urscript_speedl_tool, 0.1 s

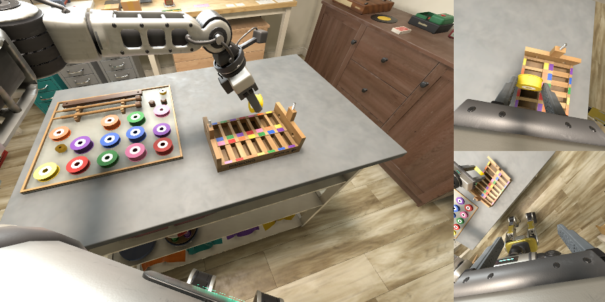R 225 -44 133, 0 100 0, 96 0 -28, 110. L 73 325 431, 48 87 14, 27 1 -96, 51. Base. Head 16 52. Camera 429, 0 79 62, 100 0 0

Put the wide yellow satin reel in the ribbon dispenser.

speedl(in_tool([0.000, 0.000, 0.000, 0.00, 0.00, 0.00]), a=5) # right
rq_move(0) # right
speedl(in_tool([0.090, 0.048, 0.158, 0.01, 0.59, -0.04]), a=5) # left
rq_move(151) # left
set_base([0.000, 0.000, 0.00])
set_head([0.00, 0.00])
